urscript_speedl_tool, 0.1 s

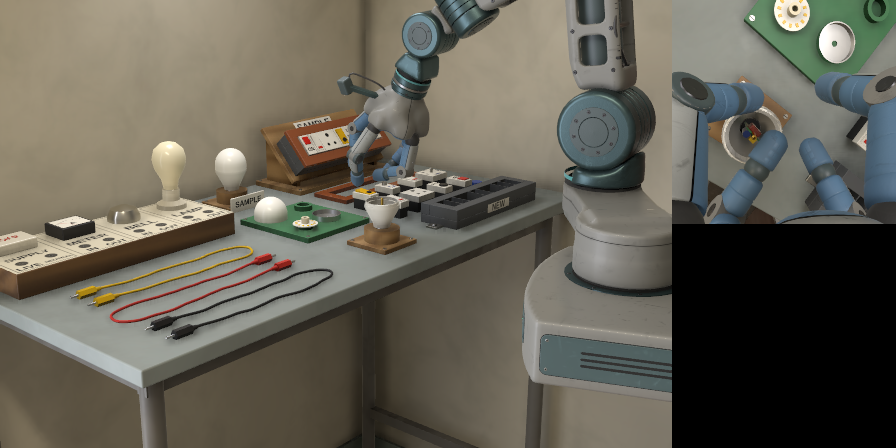R 59 400 1597, -33 91 26, 71 6 71, 47, tips 0 -34 158, 45 0 159, 0 32 158, -10 0 146. Camera 1368, 0 29 96, 100 1 0

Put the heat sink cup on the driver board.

speedl(in_tool([0.119, 0.007, 0.042, 0.00, -0.03, 0.66]), a=5)
rq_move(166)
set_thumb([0.000, 0.000, 0.000])
set_index([0.000, 0.000, 0.000])
set_middle([0.000, 0.000, 0.000])
set_ring([-0.014, 0.000, 0.006])
